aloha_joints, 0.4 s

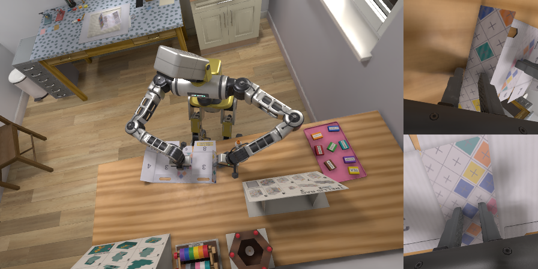R joints 81 22 -83 93 -99 94 61, 443 -48 13, 0 0 -100, -17 98 0, 24. L joints 87 63 -97 116 -74 50 53, 409 141 29, 10 -59 -80, 13 -79 60, 24. Torso joints 335. Base. Camera 747 310 1178, -40 -23 -89, -21 96 -16
[1.516, 1.105, -1.690, 2.018, -1.295, 0.876, 0.930, 0.22, 1.408, 0.375, -1.451, 1.628, -1.721, 1.638, 1.064, 0.22, 0.335, 0.000, 0.000, 0.000]

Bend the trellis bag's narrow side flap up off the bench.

[1.625, 1.045, -1.765, 2.014, -1.374, 1.003, 1.053, 0.22, 1.403, 0.373, -1.457, 1.623, -1.724, 1.635, 1.064, 0.22, 0.334, 0.000, 0.000, 0.000]
